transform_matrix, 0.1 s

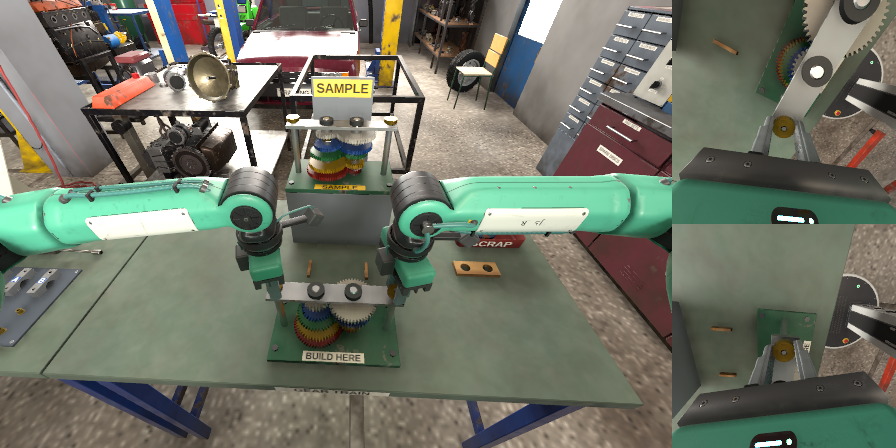R 424 -126 166, 1 0 -100, -98 -18 -1, 28. L 442 105 166, 0 0 -100, -97 -23 0, 29. Base. Camera 138 -3 607, 73 -2 -68, -3 -100 0
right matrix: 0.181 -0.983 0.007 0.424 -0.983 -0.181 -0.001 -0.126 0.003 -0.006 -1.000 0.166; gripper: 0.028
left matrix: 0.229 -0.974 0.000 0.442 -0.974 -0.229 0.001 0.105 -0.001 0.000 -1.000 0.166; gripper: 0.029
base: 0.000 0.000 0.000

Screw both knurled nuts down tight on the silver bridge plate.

right matrix: 0.163 -0.987 0.006 0.424 -0.987 -0.163 -0.001 -0.126 0.002 -0.006 -1.000 0.167; gripper: 0.000
left matrix: 0.218 -0.976 -0.001 0.443 -0.976 -0.218 0.001 0.105 -0.001 0.001 -1.000 0.167; gripper: 0.000
